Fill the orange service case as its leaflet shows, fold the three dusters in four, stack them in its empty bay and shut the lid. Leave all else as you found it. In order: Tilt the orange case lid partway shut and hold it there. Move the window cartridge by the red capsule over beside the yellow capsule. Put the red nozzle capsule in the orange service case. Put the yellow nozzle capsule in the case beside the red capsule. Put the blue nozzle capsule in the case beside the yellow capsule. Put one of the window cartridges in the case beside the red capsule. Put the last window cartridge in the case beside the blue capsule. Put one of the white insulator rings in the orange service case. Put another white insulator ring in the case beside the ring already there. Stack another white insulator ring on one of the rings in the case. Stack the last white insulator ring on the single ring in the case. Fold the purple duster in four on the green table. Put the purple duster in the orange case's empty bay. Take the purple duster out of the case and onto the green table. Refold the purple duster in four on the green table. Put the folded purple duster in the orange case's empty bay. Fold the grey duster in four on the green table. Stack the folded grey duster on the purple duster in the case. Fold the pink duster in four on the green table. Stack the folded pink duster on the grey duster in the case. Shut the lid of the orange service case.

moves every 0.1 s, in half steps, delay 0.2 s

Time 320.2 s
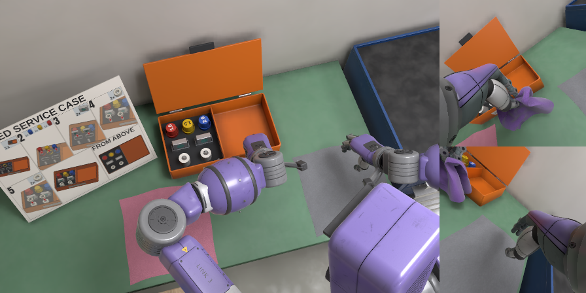C566 R593797370499600502461498592044t515529624i521588625m504588625r490540566e675729330 L527789371500600502524502403001t514468625i523453625m503451626r488452622e471722305

hold
hold
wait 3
L495502513
L492504527
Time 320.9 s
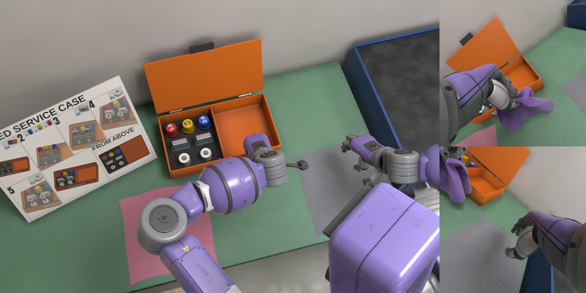C566 R593797370499600502461498592044t515529624i521588625m504588625r490540566e675729330 L526789371499600502524502403001t514468625i523453625m503451626r488452622e471722305

L491506533
L493506532
L493504532
L491504533
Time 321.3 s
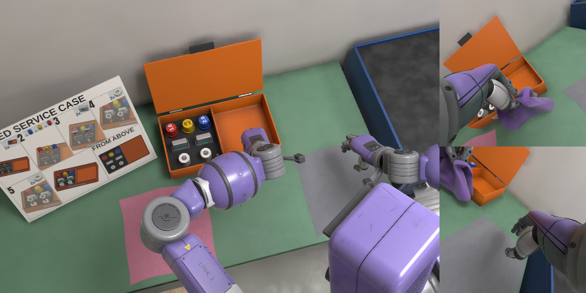C566 R593797370499600502461498592044t515529624i521588625m504588625r490540566e675729330 L525791377499600502524502403001t514468625i523453625m503451626r488452622e473723307

L491506533
L492506530503500500500e513502511
L491506533
L491506533
